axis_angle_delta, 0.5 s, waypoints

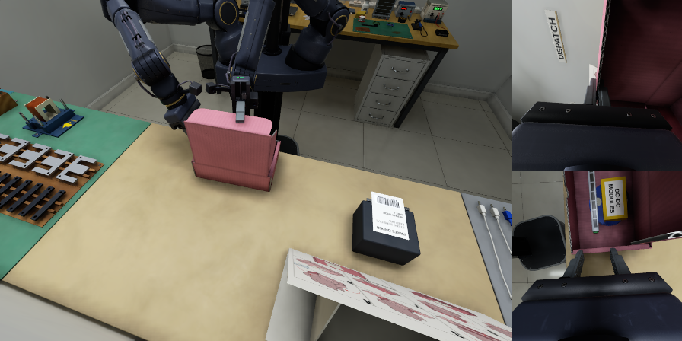R 523 -210 79, 8 43 -90, 98 -17 0, 49. L 612 -77 213, 100 7 4, 4 0 -100, 2. Base. Camera 1051 -22 554, -64 -2 -76, -6 100 2

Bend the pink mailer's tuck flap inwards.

right position: -0.1 -0.1 -1.0; rotation: -0.85 0.52 0.08 1.0; gripper: 5.0
left position: -0.3 0.2 1.3; rotation: 0.17 0.99 0.04 21.8; gripper: 3.0
base: 0.0 0.0 0.0
